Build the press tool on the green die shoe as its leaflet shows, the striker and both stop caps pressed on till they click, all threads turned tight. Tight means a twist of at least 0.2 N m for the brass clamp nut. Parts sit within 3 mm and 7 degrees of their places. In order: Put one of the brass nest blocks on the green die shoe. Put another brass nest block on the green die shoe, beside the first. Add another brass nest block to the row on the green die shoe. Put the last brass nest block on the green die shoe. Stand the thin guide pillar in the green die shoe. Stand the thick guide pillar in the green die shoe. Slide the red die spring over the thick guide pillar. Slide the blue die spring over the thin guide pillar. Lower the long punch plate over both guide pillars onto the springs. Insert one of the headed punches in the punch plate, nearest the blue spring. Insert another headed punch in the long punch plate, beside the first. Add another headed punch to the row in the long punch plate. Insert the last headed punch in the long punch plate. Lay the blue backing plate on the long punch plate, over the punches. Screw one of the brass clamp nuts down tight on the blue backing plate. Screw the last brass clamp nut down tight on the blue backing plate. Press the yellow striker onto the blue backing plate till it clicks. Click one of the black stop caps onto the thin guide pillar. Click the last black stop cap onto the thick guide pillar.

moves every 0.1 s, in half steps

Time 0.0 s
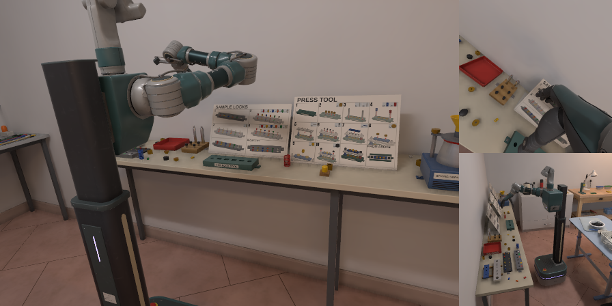C518 R453532576500600500535500594096t515488623i521606624m504606625r487607622l472604602e514503512

R497500500
Rm500498500
Ri498500500m500481499r500489501l500498501
R496498498i496500500m500456485r500458494l502476507
Ri495500500m502445462r502437467l506446496
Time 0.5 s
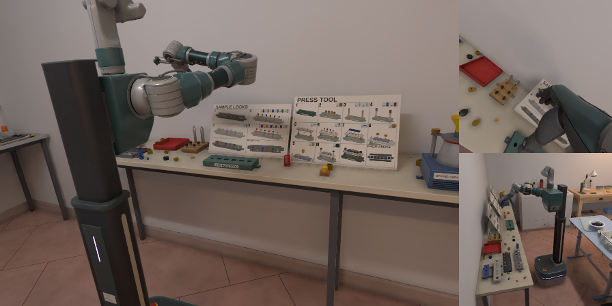C518 R453532576500600500535500594092t515488623i519606624m504584623r487590622l472598605e514504512

Rm502459456r503449447l507439468
Ri498500500m502482469r502476456l505461455
Rl501489465
Rm500499493r500500496l500501483
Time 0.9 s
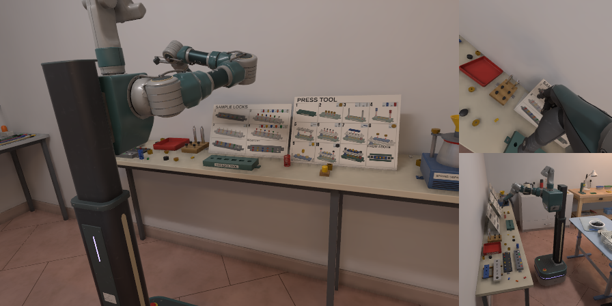C518 R453532576500600500535500594072t515488623i516605624m506544579r490539571l478538566e514503512

Rr500500498
Rr500501496l501500497 B500498500
B501491498
Rr500500498 B502481497
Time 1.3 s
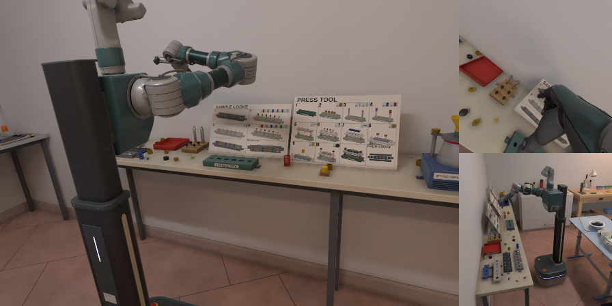C518 R453532575500600500535500594072t515488623i516605624m506544575r490540567l479539560e515503511

Rr500500499 B503471495
B504463494
B504456492
R500500497 B505451491
